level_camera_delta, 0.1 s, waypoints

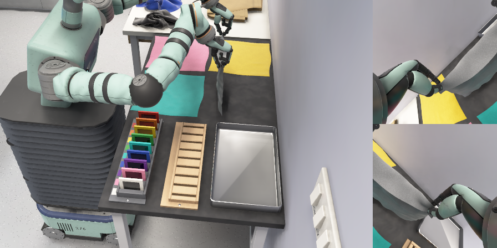R 112 754 1057, 0 100 0, 99 0 -10, 0, tips 13 34 104, 14 46 104, 5 38 53. L 133 753 1254, 0 100 0, -99 0 10, 0, tips 12 -32 103, 14 -44 104, 5 -38 52. Base. Camera 973, 0 70 72, 100 0 0

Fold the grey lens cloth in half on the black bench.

R523523498499500500501t501508497i501492497m500500500 L523523496500500500501t501493497i501505498m500501501
